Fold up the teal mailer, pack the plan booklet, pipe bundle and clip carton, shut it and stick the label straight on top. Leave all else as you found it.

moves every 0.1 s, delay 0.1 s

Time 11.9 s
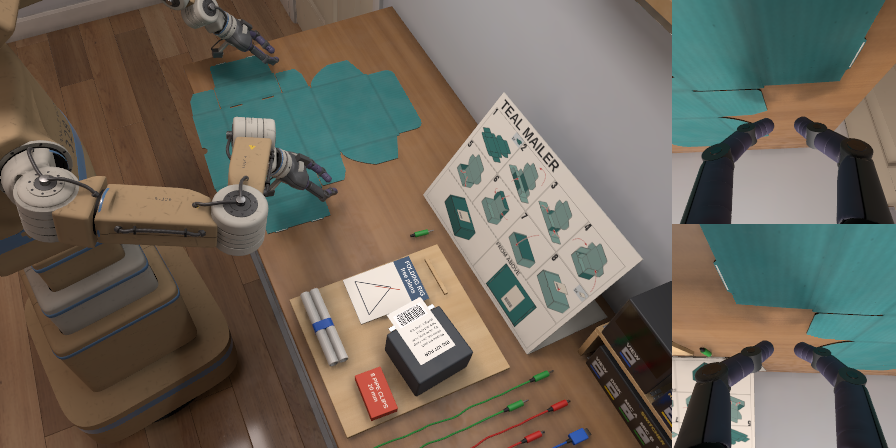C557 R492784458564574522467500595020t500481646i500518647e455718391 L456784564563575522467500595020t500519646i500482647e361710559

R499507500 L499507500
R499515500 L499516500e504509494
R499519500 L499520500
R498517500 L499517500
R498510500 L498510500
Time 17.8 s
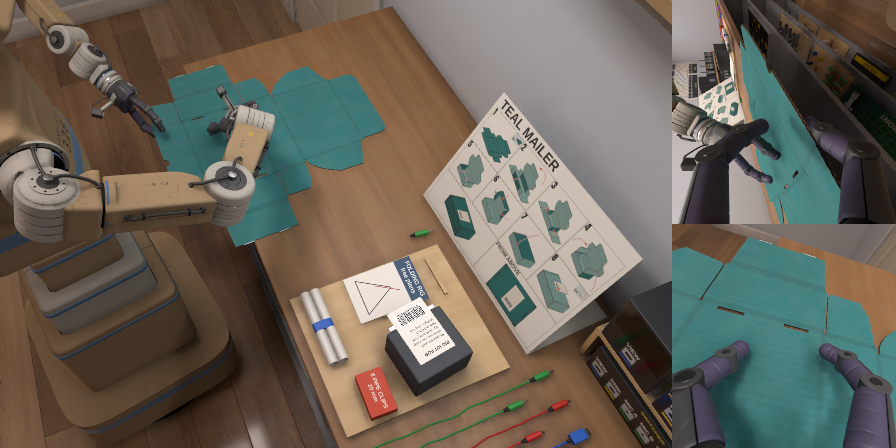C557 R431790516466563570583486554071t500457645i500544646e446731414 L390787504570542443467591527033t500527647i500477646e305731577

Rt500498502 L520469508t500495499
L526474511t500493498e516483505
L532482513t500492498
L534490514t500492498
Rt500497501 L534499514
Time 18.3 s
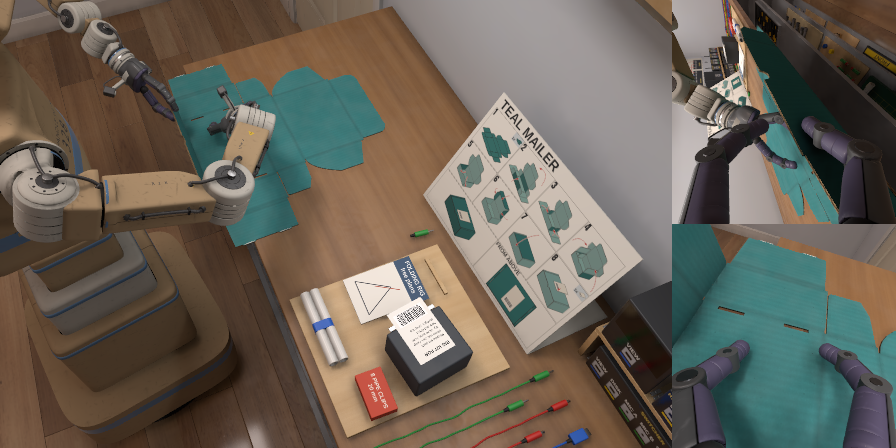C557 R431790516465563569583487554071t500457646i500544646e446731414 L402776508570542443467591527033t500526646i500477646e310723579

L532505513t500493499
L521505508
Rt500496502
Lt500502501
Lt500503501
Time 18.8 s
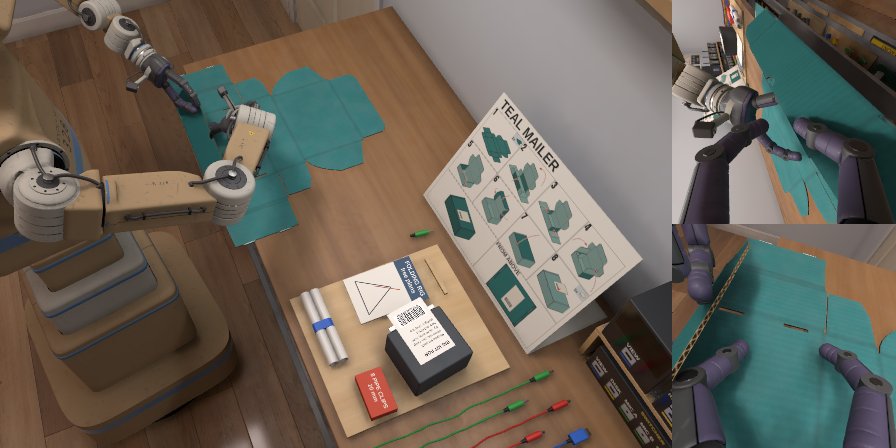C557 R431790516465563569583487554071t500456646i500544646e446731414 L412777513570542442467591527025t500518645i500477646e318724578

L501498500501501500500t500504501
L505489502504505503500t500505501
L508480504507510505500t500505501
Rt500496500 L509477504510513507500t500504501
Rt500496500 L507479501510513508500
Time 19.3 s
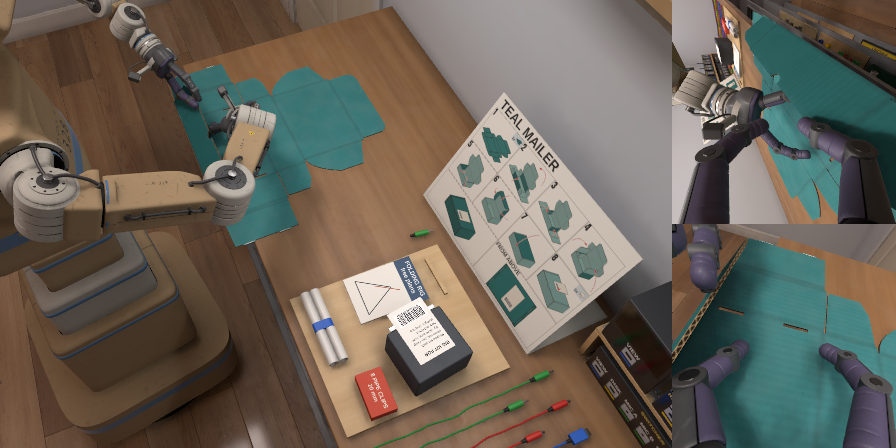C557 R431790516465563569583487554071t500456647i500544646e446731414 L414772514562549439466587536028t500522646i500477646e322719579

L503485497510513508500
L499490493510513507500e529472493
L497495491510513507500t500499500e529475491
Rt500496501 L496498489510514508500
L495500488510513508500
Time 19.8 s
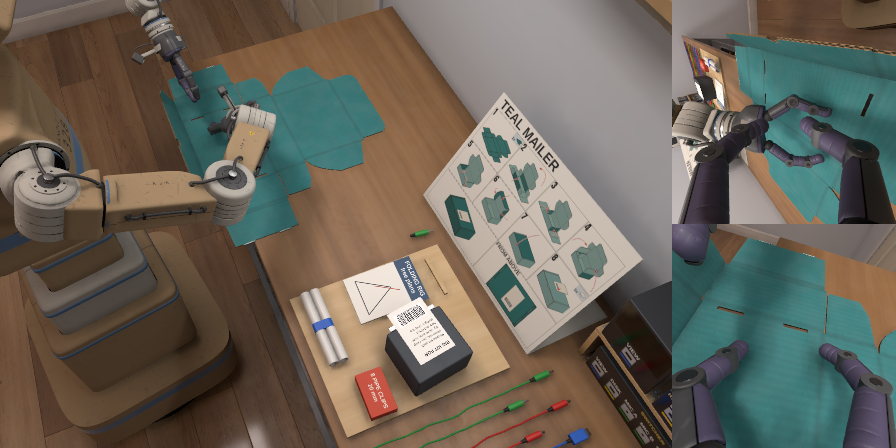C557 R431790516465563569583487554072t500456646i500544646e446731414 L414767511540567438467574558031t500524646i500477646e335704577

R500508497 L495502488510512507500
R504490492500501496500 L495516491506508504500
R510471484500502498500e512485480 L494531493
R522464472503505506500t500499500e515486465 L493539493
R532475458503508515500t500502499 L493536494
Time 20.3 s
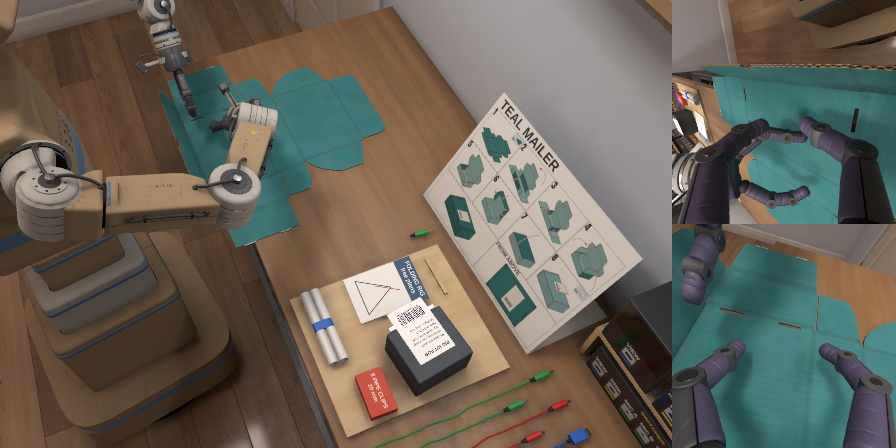C557 R435783512467563570585487551075t500452647i500544646e449729410 L411777507525576440471565570030t500523646i500477646e346702571

R538485451504511521500t500503499 L496522495
R541490449504512524500 L498508498
R541492449504512526500 L499500499
R542492448504513526500
R542492448504513526500
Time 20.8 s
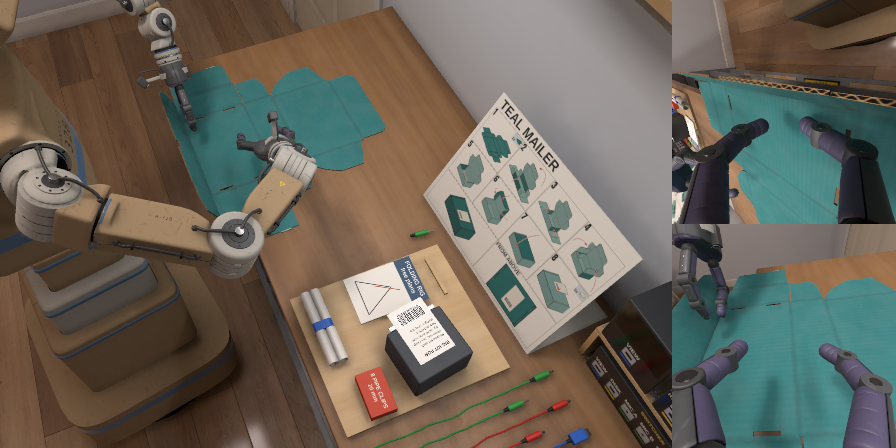C557 R455777487461544581592521532072t500455646i500544646e451730386 L410785505525576441471565570030t500523646i500477646e346708571

R540492450504513526500
R540493451504513526500
R538498455504512524500
R532515473503509518500
R523532494502506511500
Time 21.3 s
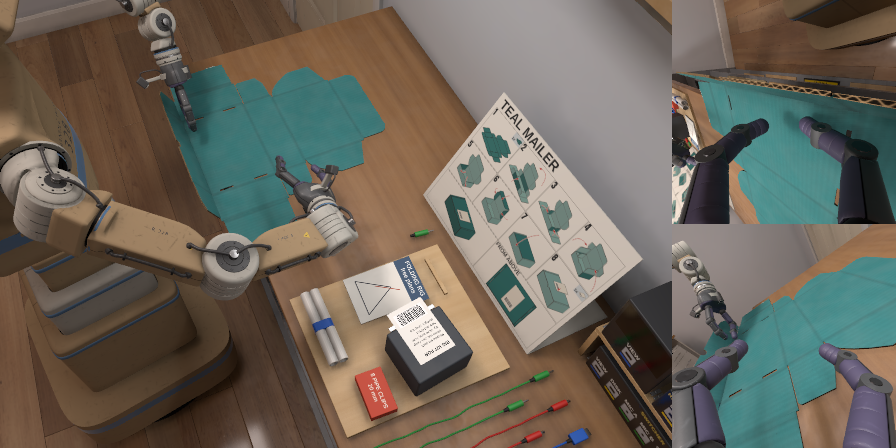C557 R477775462467522592580559515072t500455646i500544646e449731376 L410785505525576441471564570030t500523646i500477646e346708571

R511524504
hold
R498500500
hold
hold
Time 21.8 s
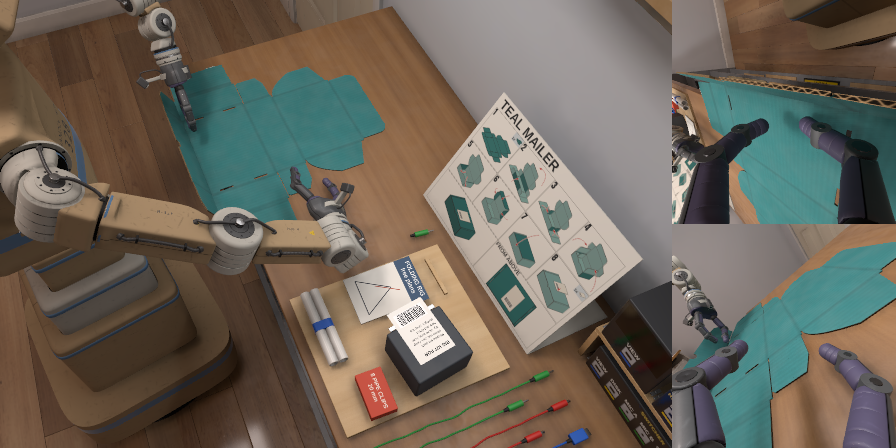C557 R482783462468519593576563513072t500455646i500544646e449734391 L410785505525576441471565571030t500523646i500477646e346708571

hold
R497498501
R496497502 L498499501
hold
hold
Rt500501500i500499500 L499500500
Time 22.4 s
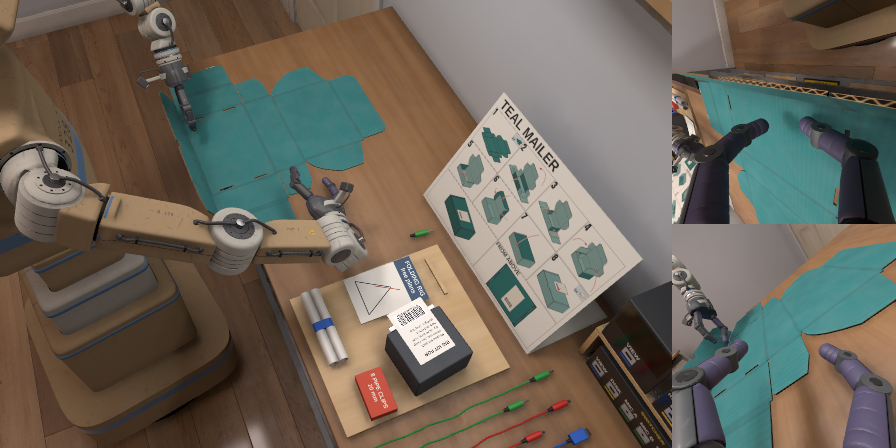C557 R482783463469519593576563513072t500455646i500544646e450734391 L410785505525576441471565570030t500523646i500477646e346708571

Rt500505500i500495500 L499504500
L498509499
Rt500504500i500493500 L498512498
Rt500513498i500480497 L499512498
Rt500501500i500500501 L499508499
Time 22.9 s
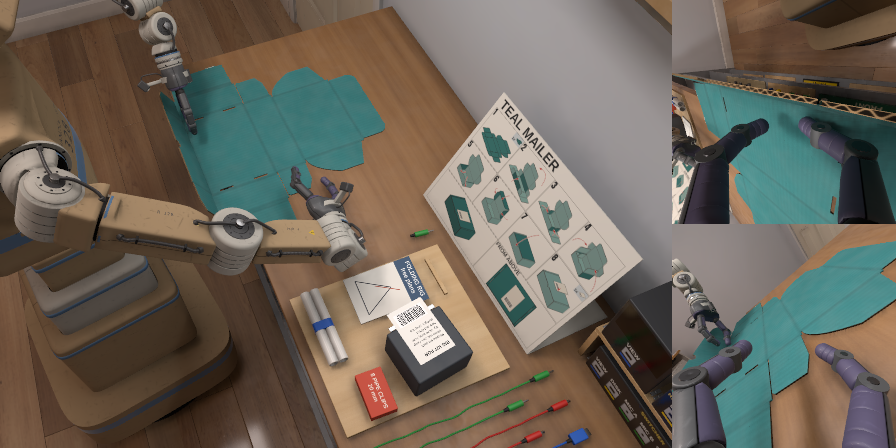C557 R482783463468519593576563513063t500460646i500539646e450734391 L410788505525576440471565570028t500522646i500477646e347711571

Ri500505501 L499503499500499500500t500504501
L499500500
Lt500504501
hold
Lt500505501
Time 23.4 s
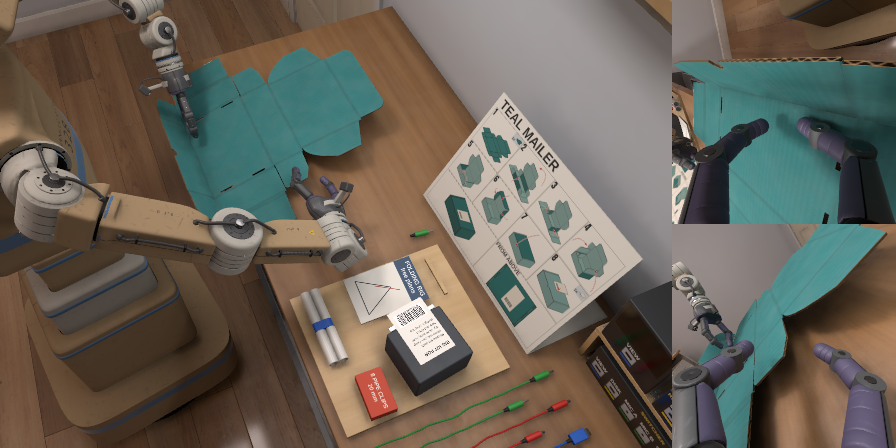C557 R482783463468519593576563513061t500461646i500539647e449734391 L410791505526576441470565570028t500521645i500477646e347712570

R495498508
R490498522 Lt500505501
R487498532 Lt500505501
R486498534 Lt500506501
R485498535
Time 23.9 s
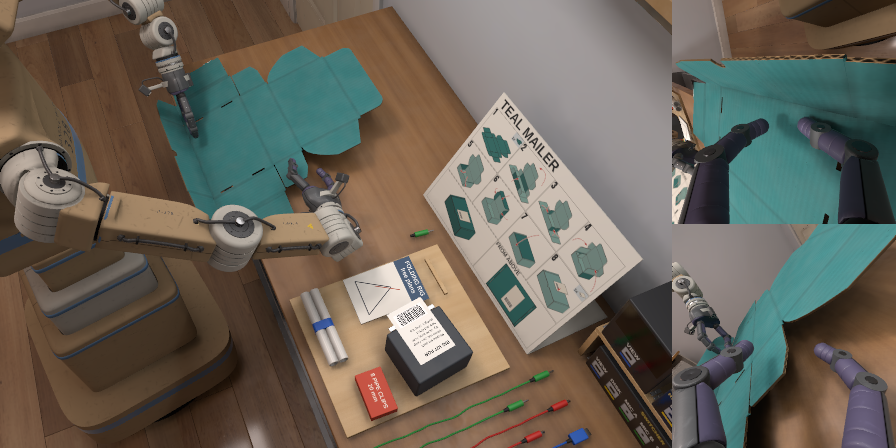C557 R480783469468519593576563513062t500461646i500539647e449735393 L410791505526576441470565570029t500522645i500477646e347712570

R486498535 Lt500506502
R489497527500499499500 L501492500501500500500
R494498512 L505479500501501498500
R497498503500500500500 L512471498504504492500e506481498
L518475495510509483500t500498499e507481496
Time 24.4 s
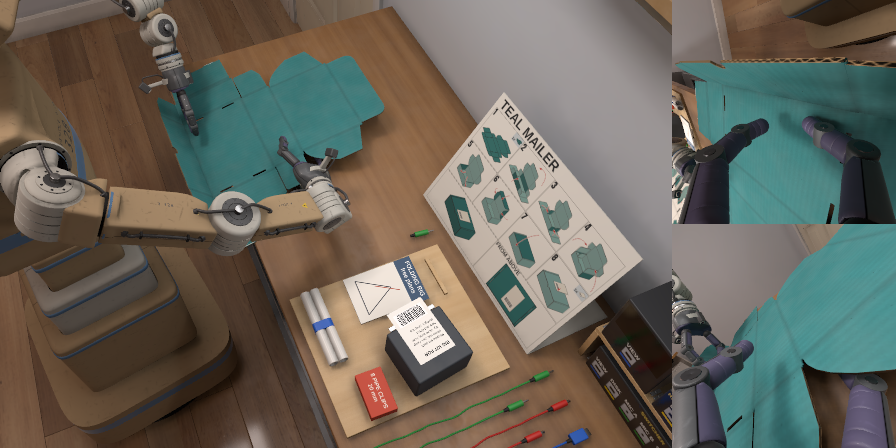C557 R474783485467519593576563514062t500461646i500539647e448736401 L411789505526577441470564571033t500527647i500477646e347710570

L523480491513512476500t500496499e509486494
Ri500499499e500501498 L525486490514513474500
L526493486514513474500
L527501480514513474500
L529507475514513473500
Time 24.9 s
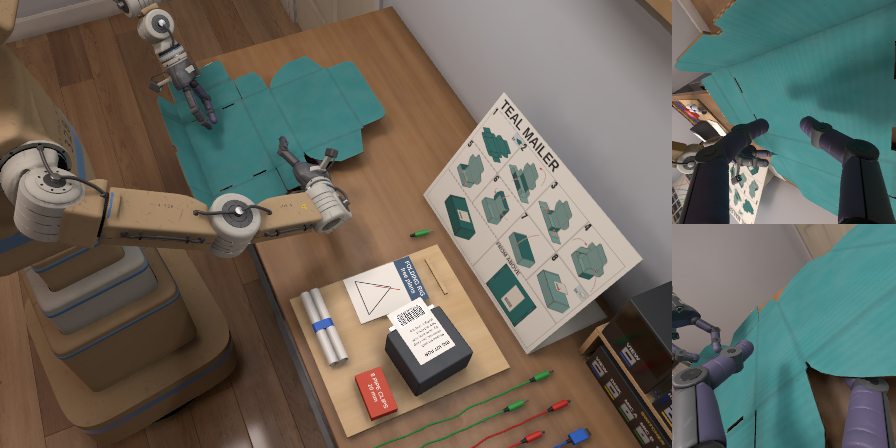C557 R474784485467519593576563514062t500461646i500539646e448737400 L424778501545574451510551586031t500524646i500477646e352704567

L529510473514512473500
L525518476512510476500
L517529483508507483500e512532482
L509532491504504490500
L502525497
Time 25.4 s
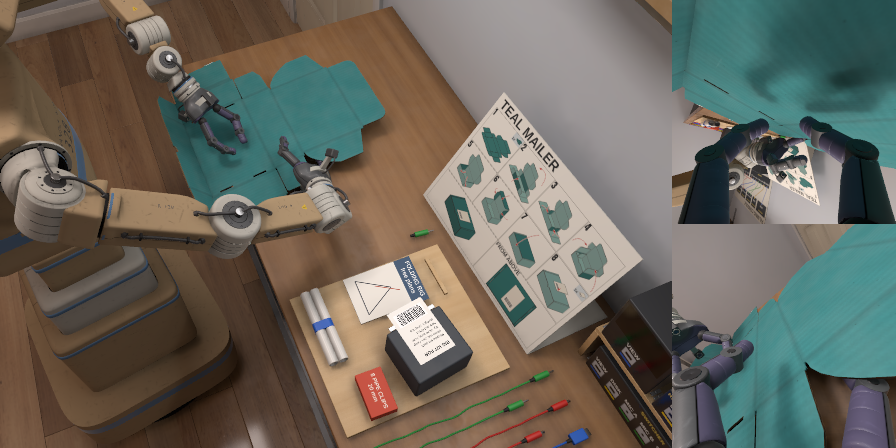C557 R474784485468519593576563514062t500461646i500539646e448737400 L439787489564562454544519588031t500524646i500477646e361716558

R492497498503499496500i500498501 L498519500
R484496494507498488500 L496513500500500501500
R479496491509496482500i500494500 Lt500504502
R479495490508495479500i500491500 L495512498t500506502
R480496491506495477500i500489499 Lt500507503
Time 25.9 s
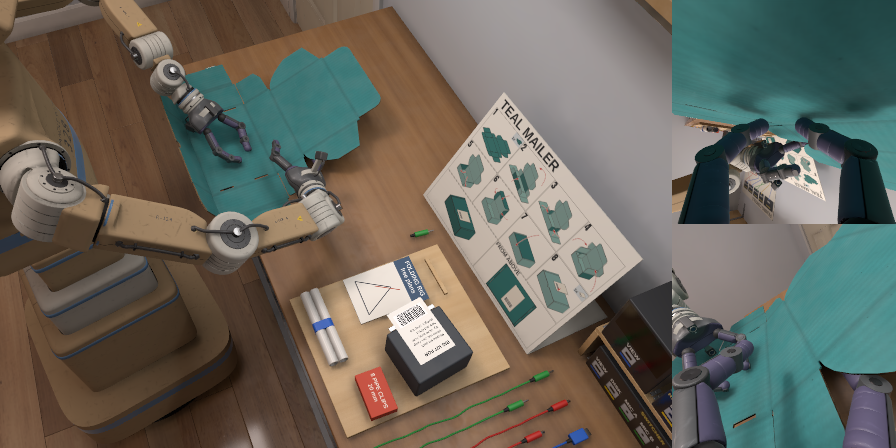C557 R470783484468517593582554518069t500461646i500546647e446740391 L441791488568558455546515588026t500519644i500477646e361721557

R480497491505495476500i500487499 Lt500508503
R479498491505496476500i500485499 Lt500508504
R479498492504497476500i500484499 Lt500509504
R477500493504500476500i500483499 Lt500510504
R475502494504503477500i500483498 Lt500511504
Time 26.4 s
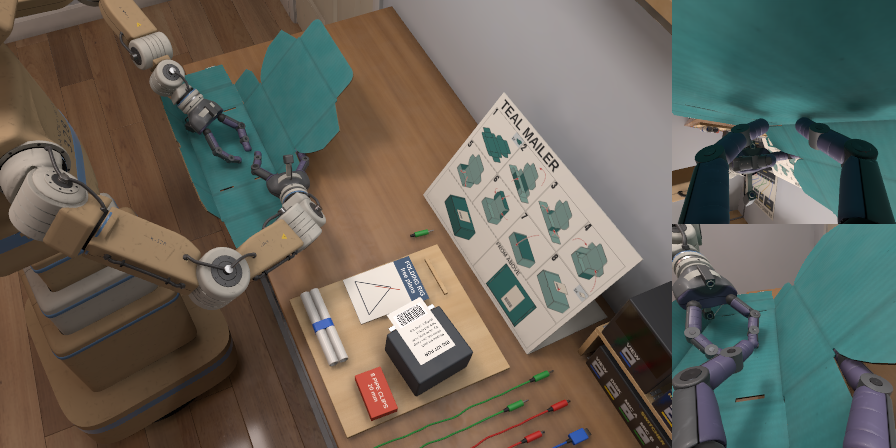C557 R461782479470522593595509529068t500461646i500545647e443743376 L440791488568558455546514588026t500520645i500477646e361721557

R471504492504504479500i500483498 Lt500511504
R467506490504504482500i500483498 Lt500512504
R472507492501502485500i500483498
R487507499495501489500i500483499 Lt500512504
R501504505490501491500 Lt500512504
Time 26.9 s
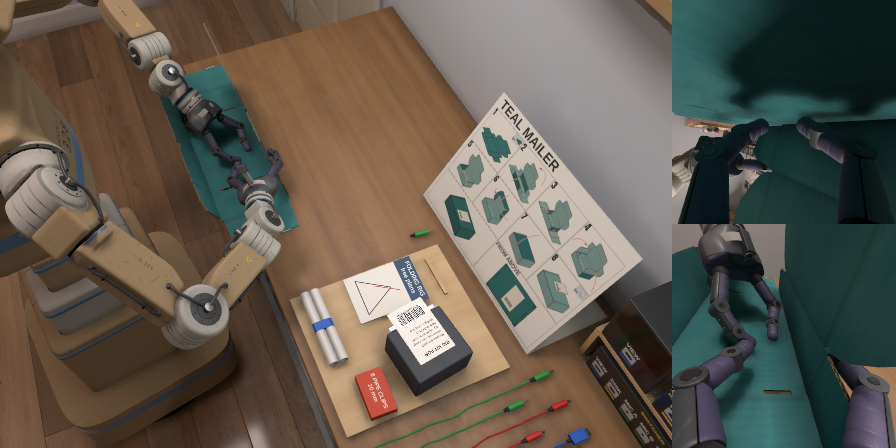C557 R449783475484525595594473523063t500461646i500540646e435746360 L440791488568558455546514588028t500521645i500477646e361721557

R506503506488501492500i500492499e512490509 Lt500513504
R506503506488501492500i500496500
R506503506488501492500i500498500 Lt500514503
R505507504490500494500i500500501
R502513501495500497500i500501500 Lt500515503
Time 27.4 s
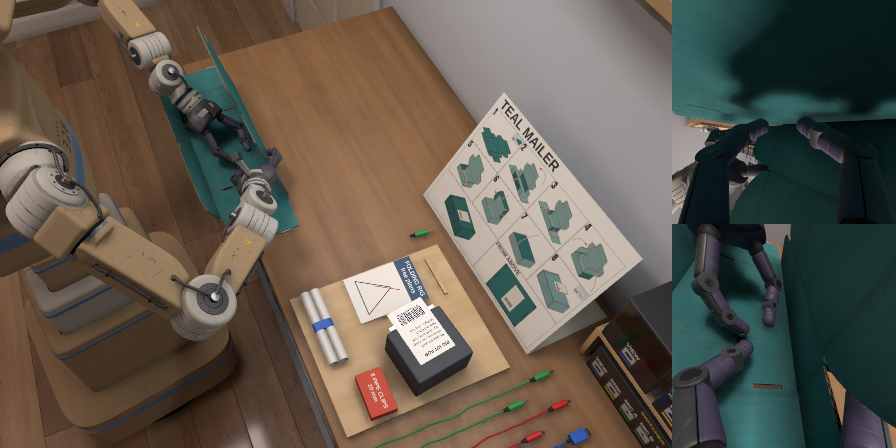C557 R451786478493546589588461527054t500461646i500531646e440742364 L440791488568558455546514588028t500521646i500477646e361721557

R499514500498500499500i500501500 Lt500515504
Ri500501500 Lt500515504
Lt500515504
Rt500496501i500499500
Ri500499500 Lt500514503
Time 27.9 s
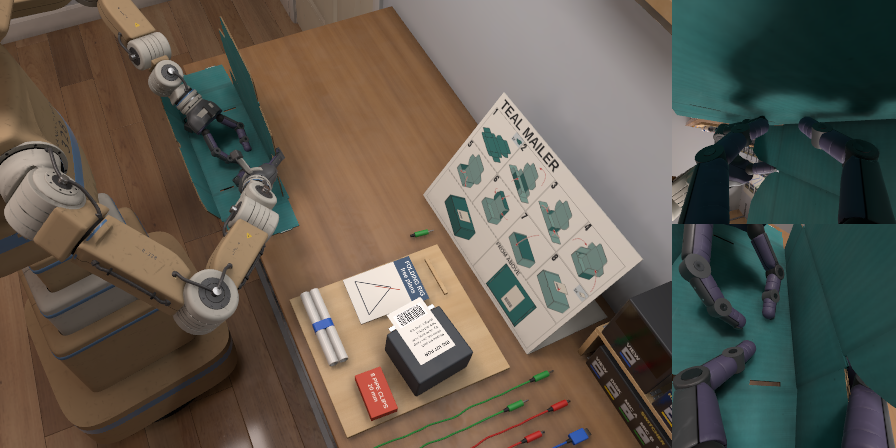C557 R452788478494549587587460529057t500463645i500537646e440742366 L440791488568558455546514588030t500523646i500477646e361721556

R500509499t500493501i500501500 L494502505t500499501i500504500
R501509499t500492501i500502500 L488483511498499505500t500496500
R501509499t500491501 L482469525492496508500t500494499i500504500
R500509499t500492501i500501501 L478468539483493511500t500493499i500504500e466477534
Rt500492501 L475476551477490515500t500495500i500504500e455484536
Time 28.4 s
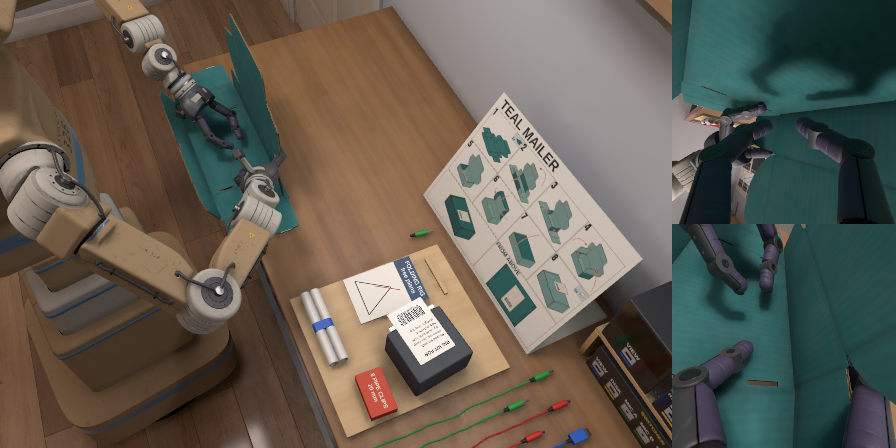C557 R453788479493549587587461530064t500461646i500541646e441742366 L435783495565560453541524588022t500519646i500481646e356716562

L475481555474488517500t500496500i500504500e453491531
Rt500492501 L476486555473487518500t500497499i500505498e454496525
Ri500498500 L478491553473487518500t500489495i500517493e459501518
Rt500491501 L481497550473488518500t500497499i500505499e466505512
Ri500497500 L483502547473488517500t500492497i500511496e475510507
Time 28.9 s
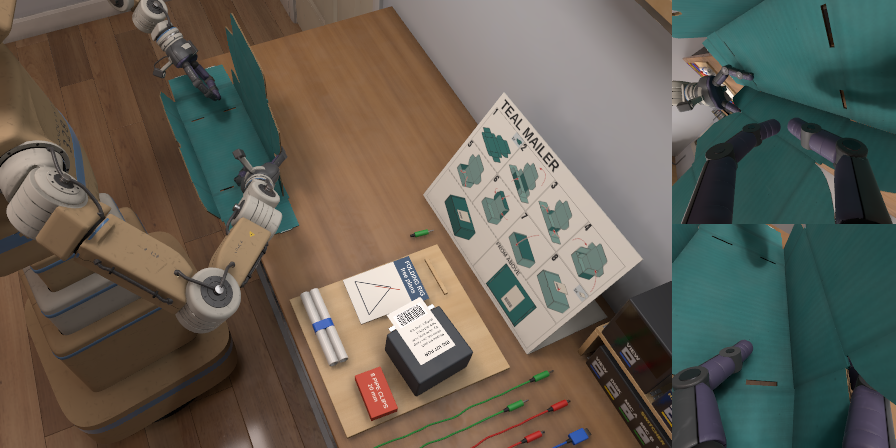C557 R453788479493550587587461530066t500460646i500542647e441742366 L424776520560555442512565575007t500512644i500489644e334712577

L486505545474488517500t500506503i500492504
Rt500490501 L488506545475488516500
Ri500497500 L496510546480490514500
L509515545487493509500
Rt500490500 L524516536494497504500
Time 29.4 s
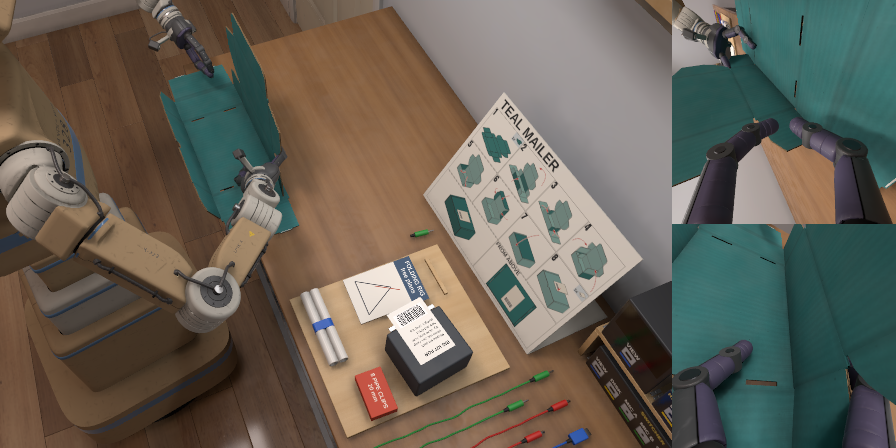C557 R453788479493550586587461530065t500460646i500541647e441741366 L418779547559544432475590536011t500514646i500487646e325718579

L536512525498499501500
Rt500489500 L539506508
L533502482
L518501463
L492500460
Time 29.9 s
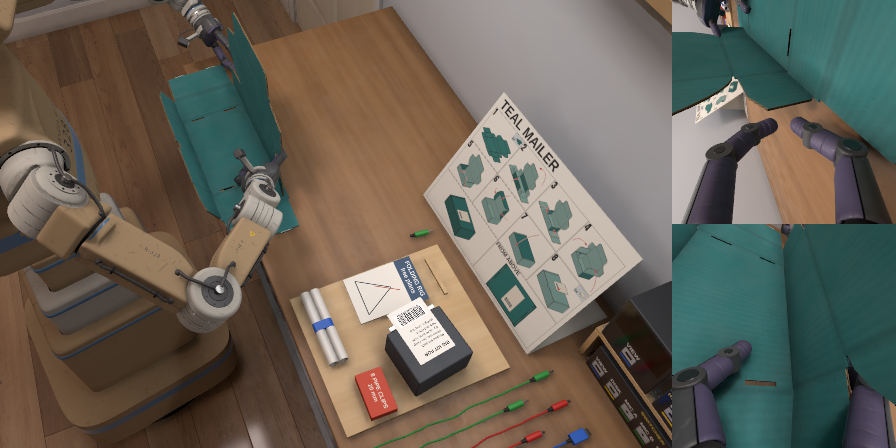C557 R453788479493549587587461530065t500459646i500541647e441741366 L435784551559542431472591532012t500515646i500486646e345726568

L473498462
L474497459e471496515
Rt500489501i500499499 L487498453e488499505
L506499456e508504495
L520499464e521507489
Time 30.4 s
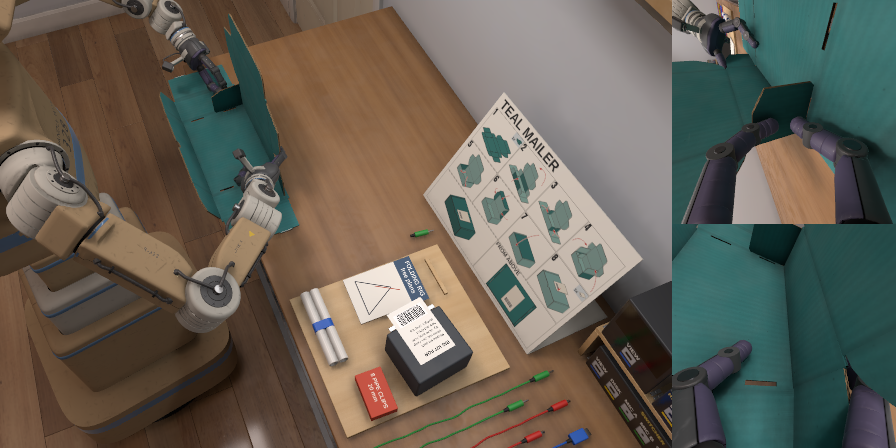C557 R453788479493549587587461529065t500459646i500540647e441741366 L427784531560543432472590532011t500515646i500487646e334724574

L526499478e525505486
Ri500499501 L518498492i500498501
Ri500499501 L491498513
Ri500499501 L466499528
L453499534500502500500
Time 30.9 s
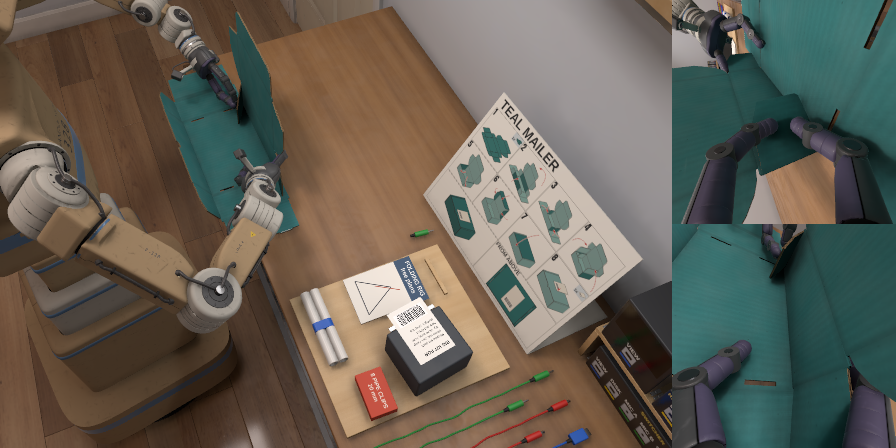C557 R453788479492549587587461530066t500459646i500541646e441741366 L431784525559543432472590532012t500515646i500486647e339726571

L450499532499506500500
L448499527499511500500
Rt500490501 L447499522500515500500i500501500
L447500519500516500500
L446499514502514501500
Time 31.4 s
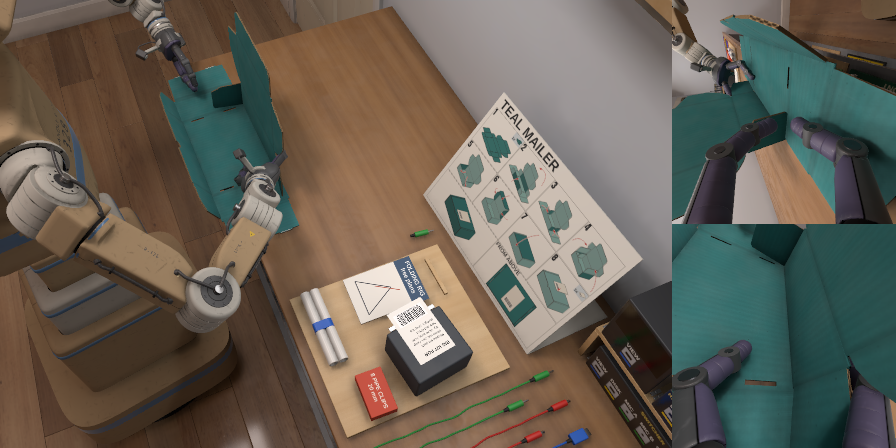C557 R453788479493549587587461530066t500459646i500542647e441741366 L404784539548542423478591536012t500515646i500486647e322721579

L446500501505510503500e475477506
L450501485508506505500e471475505
L465503471511502506500
Ri500498501 L485504467511501506500
L509504474509501505500
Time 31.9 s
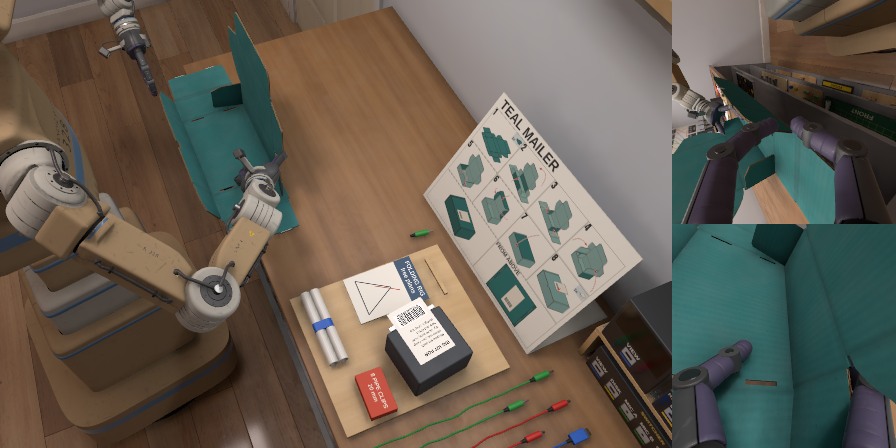C557 R453788479493550587587461530066t500459646i500542647e441741366 L382786536537553424477585548012t500515646i500486647e309711582

Ri500497500 L528502486505501503500
Rt500490500i500497500 L536500497
L535498501499500499500
L536496495496500497500i500499500
L534495483492500496500
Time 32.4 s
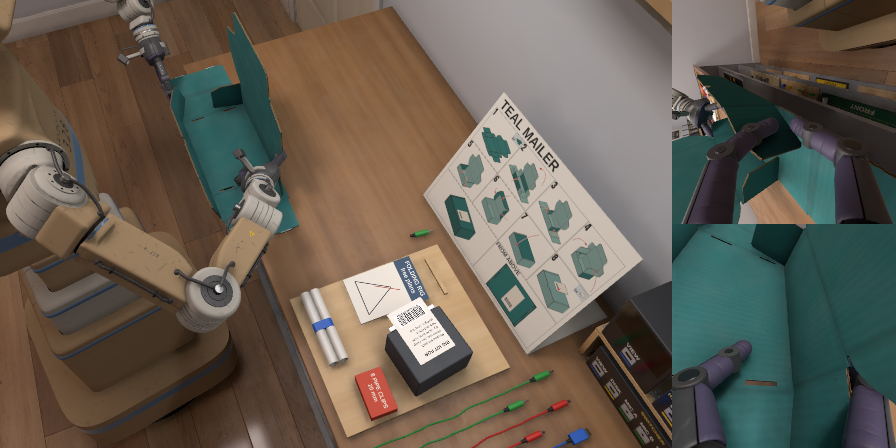C557 R453788479493550587587461530065t500459646i500541647e441741366 L396787529534560427475580554011t500515646i500487647e322711580

L525494467488500494500
Ri500498500 L515494458488499494500
L506495457491499495500e506516495
L501497465i500496501e506510496
Rt500491501 L499498480498500499500e502505498
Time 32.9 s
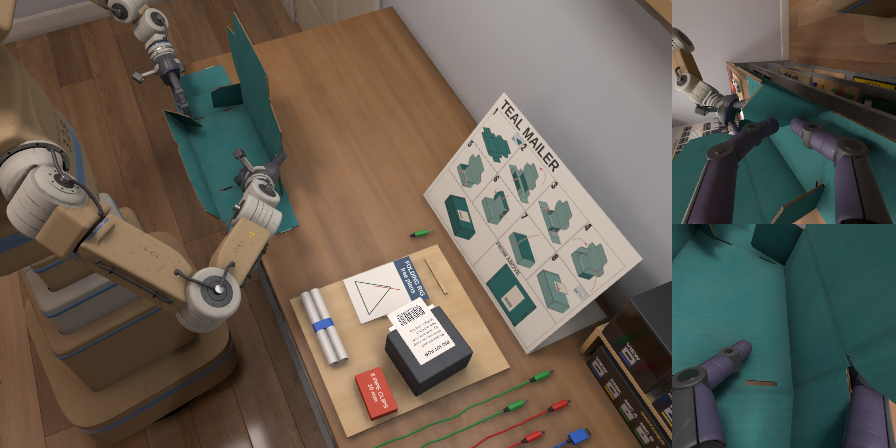C557 R453788479493549587587461530065t500459646i500541647e441741366 L406784514538544419481590540011t500515646i500487646e330720577

Ri500499500 Li500499500
Li500501500
hold
L498500502t500506500i500495500
L493500518t500520500i500483500
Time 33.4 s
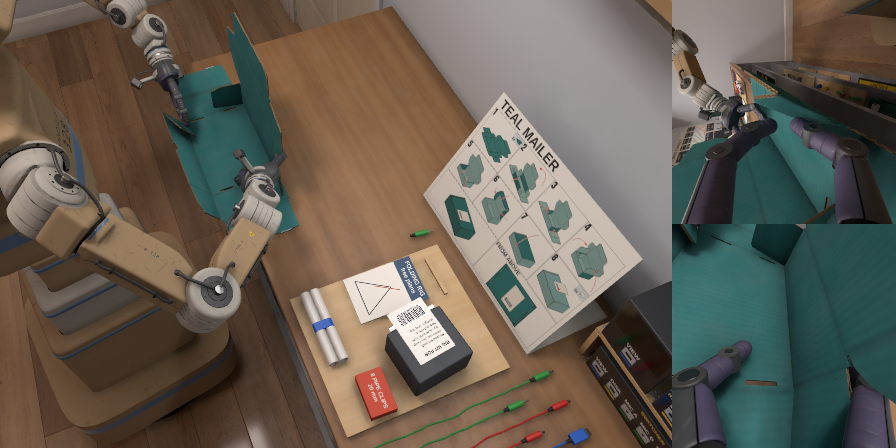C557 R453788479493549587587461530065t500459646i500541647e441742366 L406784508538542418482591538012t500515646i500486647e331721576

L487500538t500530499i500477500
L483498549499498499500t500529498
Rt500491501 L482497550498496498500t500512499
L481498547496491497500t500505501
L480497543494487496500
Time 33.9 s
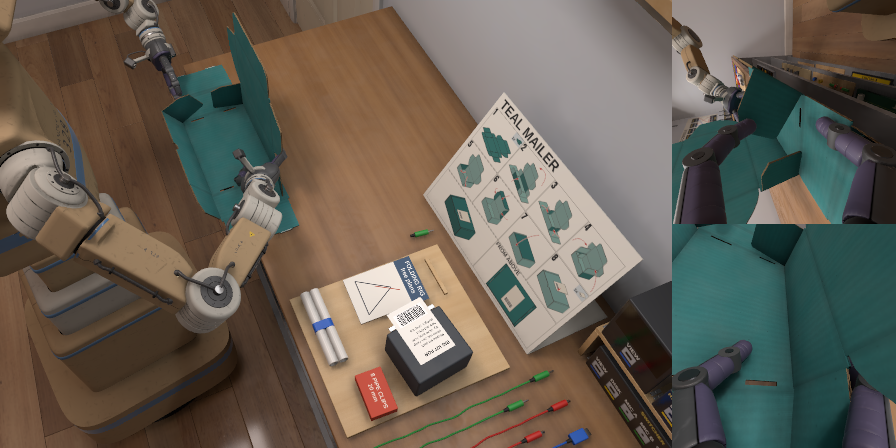C557 R453788479493549587587461530065t500459646i500541647e441742366 L399783529543540419483592536061t500541645i500463647e321719579

L481495539493485495500t500502501
L482496537493485495500t500501501
L482501539493484494500t500498500
L483507538493485494500t500496500
L485519536493486495500
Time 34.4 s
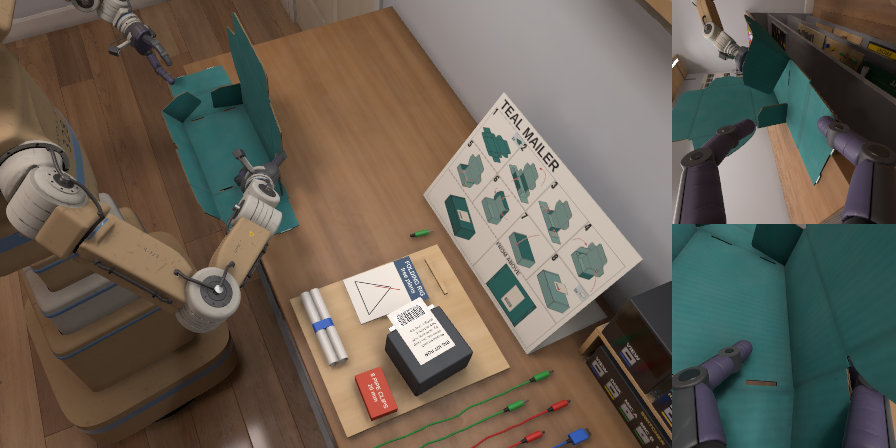C557 R453788479493550587587461530065t500460646i500541647e441742366 L390783551567526430484597520063t500541646i500462647e302723579

L487532531494488495500
L492543518497493497500
L497547506
L500533500
L500514498
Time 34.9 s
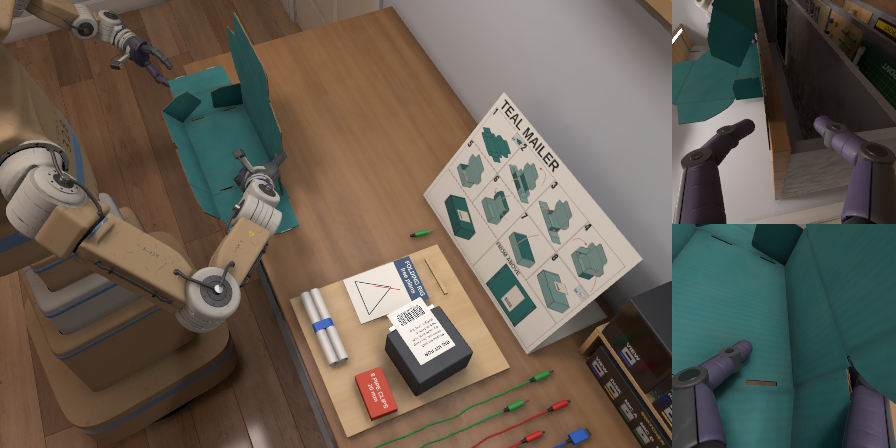C557 R453788479493550586587461530065t500460646i500541647e441741366 L386801562576517437486598511060t500539646i500462647e303740572

L500502498500499500500
hold
L500501499t500504500i500496500
L501516499
L502532496500501500500
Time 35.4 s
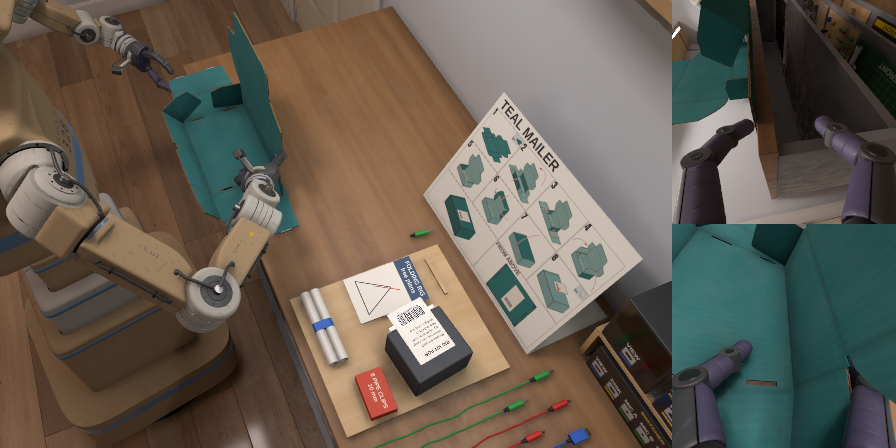C557 R453788479493550587587461530065t500460646i500541647e441741366 L386804562577517438487598511063t500541646i500461647e304744570

L508529482500503500500
L514514469500506500500
L513490470497508503500
L507472479494508507500
L499466486491503511500
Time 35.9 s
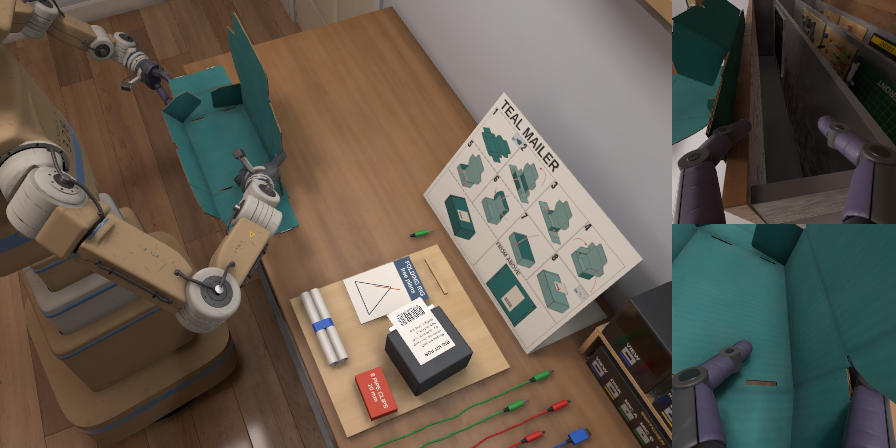C557 R453788479493550587587461530065t500460646i500541647e441742366 L390812552571517432486599510067t500543646i500459647e313751565

Rt500491500 L496467488489498513500e482469520
L495470488488495514500i500499500e481473516
L496472487488494514500
L497475485488493513500
Rt500491501 L498475484487493513500i500498500
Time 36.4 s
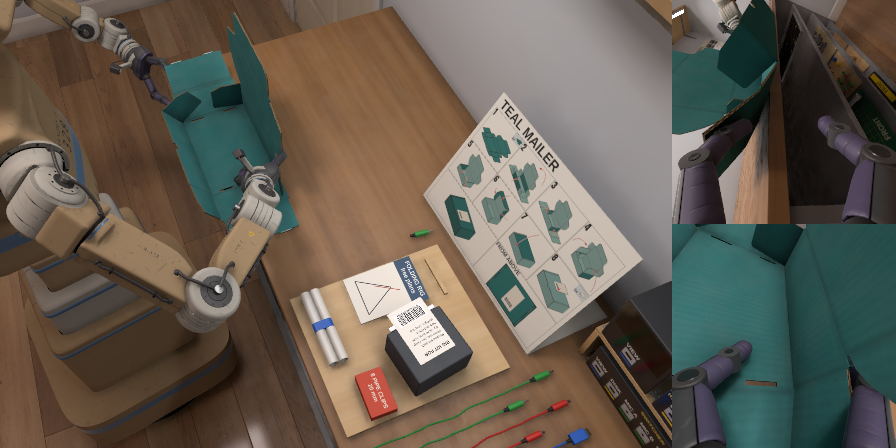C557 R453788479493550587587461530065t500459645i500541647e441742366 L389795545570520431462592488067t500543646i500459647e304735575

L499475482487493513500
L500477481488493513500
L501477480488493514500
L501478479488494514500i500498500
L502479478488494513500i500498500
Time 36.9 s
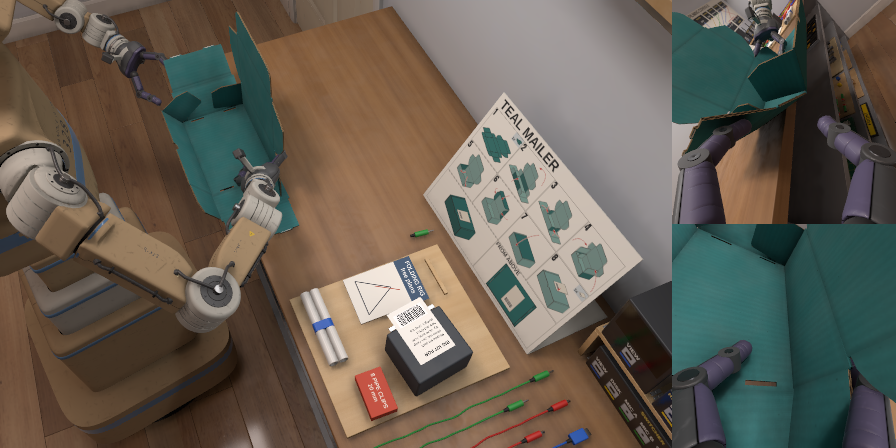C557 R453788479493550587587461530066t500459645i500541647e441742366 L389784536574522436446576464067t500543646i500459647e294727577

L503481477489493513500i500498500
L506484474490494512500
Ri500497500 L508487471492496509500
L511492468495498505500e514506501
L512496467
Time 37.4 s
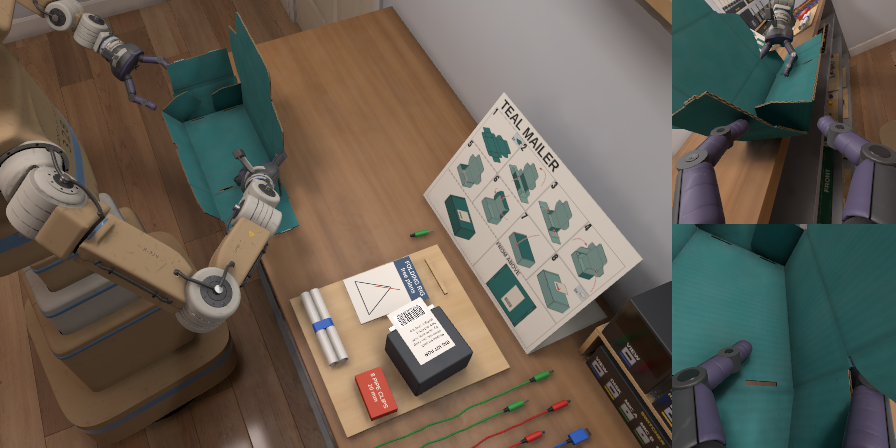C557 R453788479493550587587461530065t500459646i500541646e441742366 L392775522575527440436553444070t500543646i500456647e292725577

L508498479i500501500
Rt500491501 L503499491i500502500
Li500503500
hold
Li500504500
hold
L500499499i500504500
L500500498i500504500
Rt500491502
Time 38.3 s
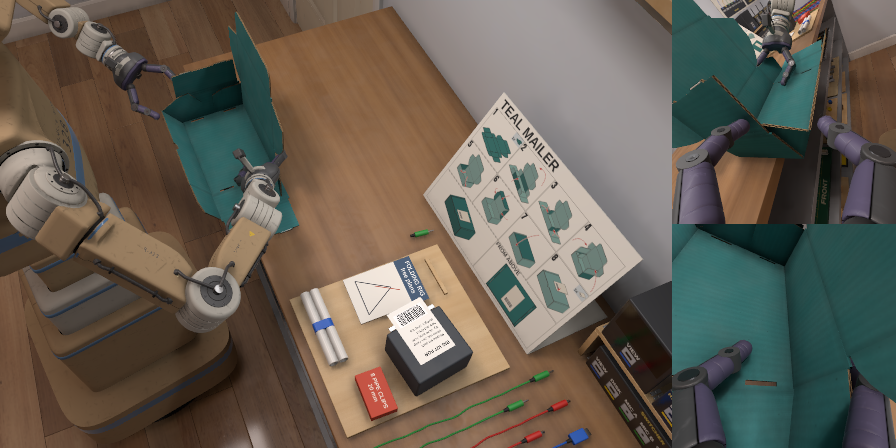C557 R453788479493550587587461530065t500459646i500541646e441741366 L395775515575527440436552443069t500543646i500457646e297728577

hold
L500499499
Rt500491501i500498501
L505499500502498497500t500497500i500505500
Rt500491500 L514499502504494492500t500486498i500520497
Ri500499500 L519500502506493489500t500474495i500536491
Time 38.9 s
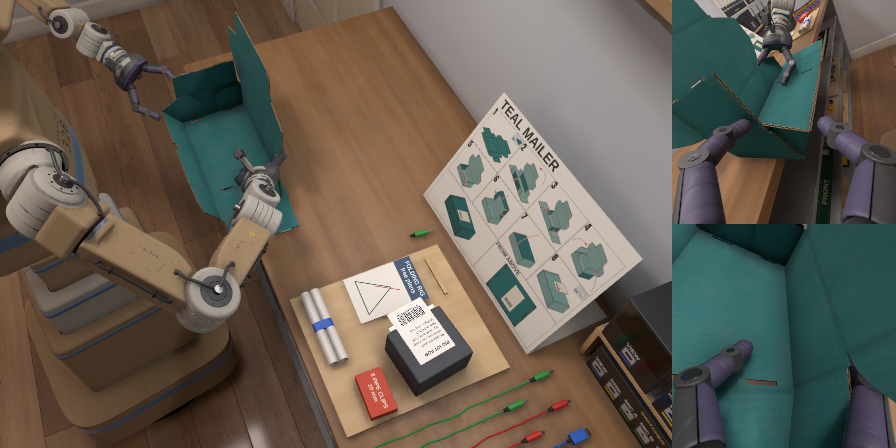C557 R453788479492550586587461530064t500460647i500541647e441741366 L396775515577526441438554443066t500542646i500460646e298729577

L520501500508495489500t500500501i500498500
L516501497511500493500t500509502i500487503
L511501493514505499500t500515502i500478504
Rt500490500i500498500 L507501491515509503500t500509500i500485502
L504502491514511505500
